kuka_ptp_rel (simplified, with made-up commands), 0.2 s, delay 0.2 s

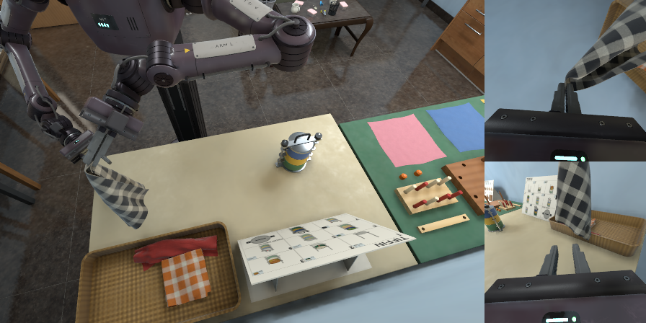R joints -8 54 -34 109 -15 18 29, 420 -87 178, 48 84 -24, 87 -49 0, 24. L joints 80 58 -89 134 -20 -57 -20, 529 64 420, 89 -30 -35, -9 62 -78, 2. Torso joints 846. Base. Camera 746 410 844, -50 -5 -86, -11 99 1

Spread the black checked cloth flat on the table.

R: PTP_REL {A1 0.86, A2 -0.22, A3 -0.24, A4 -0.73, A5 -0.80, A6 1.03, A7 0.00}
L: PTP_REL {A1 2.18, A2 1.73, A3 0.46, A4 0.24, A5 -4.70, A6 5.30, A7 0.74}
L: GRIP(0.0)
